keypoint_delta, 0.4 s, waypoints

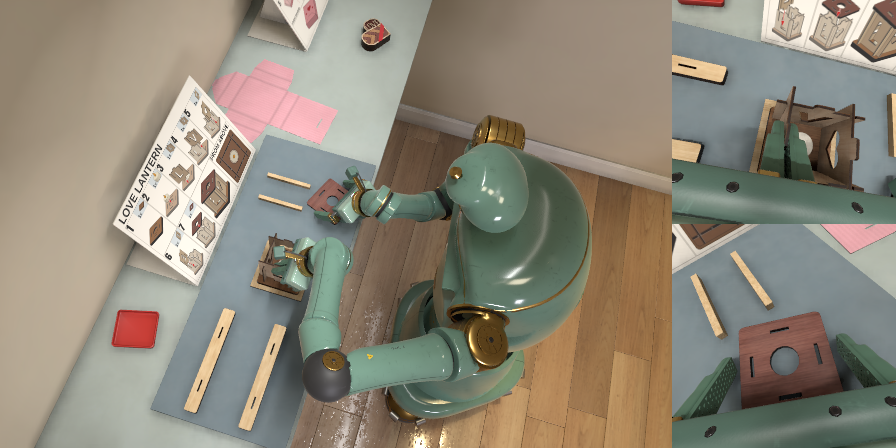R 59 1468 773, -54 72 44, 63 0 78, 110. L -74 1388 543, -58 79 19, 30 0 95, 3. Camera 2299, 4 90 43, 100 -4 0

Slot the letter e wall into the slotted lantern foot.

R500500500 L500501504498502489501500498
